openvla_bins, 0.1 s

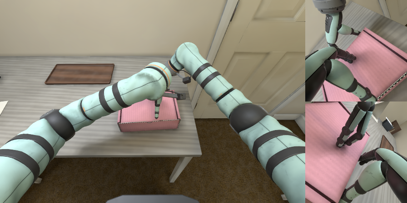R 23 -46 634, 0 61 79, -100 3 -2, 81, tips 13 -11 103, 18 89 104, 3 89 105. L 13 19 536, 1 76 65, 3 65 -76, 81, tips 13 11 103, 18 -89 104, 4 -90 105. Base. Head 0 43. Camera 1332, 0 -61 -79

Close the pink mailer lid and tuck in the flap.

129 121 124 128 128 129 248 128 132 128 128 125 128 128 125 128 124 121 120 129 129 129 253 128 128 128 128 128 128 127 128 129 128 128 128 128 128
